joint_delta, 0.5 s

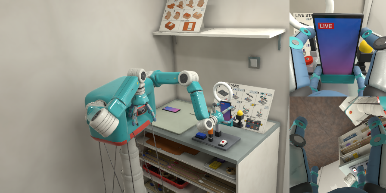R joints 88 62 -37 128 123 -112 4, 285 -209 387, 0 0 -100, 0 100 0, 126, tips 0 -73 123, 72 0 123, 0 72 123, -72 0 123. L joints 106 13 -142 77 -99 106 107, 533 313 226, 24 97 0, 68 -17 71, 102, tips 0 58 123, 57 0 123, 0 -58 123, -57 0 123. Torso joints 500. Base. Camera 1040 -1264 961, -53 78 -34, 84 53 -11

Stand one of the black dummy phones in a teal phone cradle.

L501494505498505506500524t500512500i513500500m500487500r486500500 B500500500
